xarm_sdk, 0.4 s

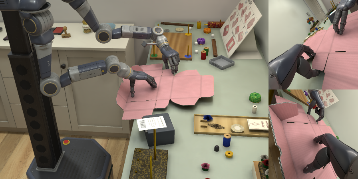R 488 -38 19, 22 -1 -98, 77 62 17, 96, tips 15 -13 123, 21 106 124, 4 106 125, -13 107 121, -27 103 103. L 622 149 29, 23 -35 -91, -49 76 -42, 50, tips 15 -14 124, 23 -79 126, 6 -79 126, -10 -41 66, -21 -39 60. Base. Camera 702 -1519 978, -14 83 -54, 99 14 -4
right.set_servo_cartesian([488.3, -38.5, 18.9, 170.2, 8.1, 127.3])
right.set_gripper_position(850)
right.move_thumb(14.5, -12.6, 122.5)
right.move_index(20.7, 105.9, 124.1)
right.move_middle(4.2, 106.2, 125.5)
right.move_ring(-12.5, 106.9, 121.4)
right.move_little(-27.4, 102.9, 103.0)
left.set_servo_cartesian([621.8, 148.7, 29.2, -155.2, 0.0, -147.1])
left.set_gripper_position(442)
left.move_thumb(14.5, -14.3, 124.3)
left.move_index(23.4, -79.1, 125.7)
left.move_middle(6.3, -79.3, 125.5)
left.move_ring(-9.6, -40.6, 66.0)
left.move_little(-21.1, -39.1, 59.5)
base.move(0.0, 0.0, 0.0)

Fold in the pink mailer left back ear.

right.set_servo_cartesian([492.5, -37.6, 11.0, 179.7, 0.2, 128.4])
right.move_thumb(15.4, -11.1, 123.4)
right.move_index(20.7, 106.1, 124.1)
right.move_middle(4.1, 106.1, 125.5)
right.move_ring(-12.6, 106.5, 122.1)
right.move_little(-27.8, 104.8, 102.4)
left.set_servo_cartesian([615.7, 134.9, 46.1, -155.3, -0.1, -150.1])
left.set_gripper_position(218)
left.move_thumb(16.0, -35.9, 120.2)
left.move_index(22.4, -69.1, 123.8)
left.move_middle(6.2, -69.2, 122.5)
left.move_ring(-9.6, -40.6, 63.0)
left.move_little(-21.1, -39.1, 56.5)
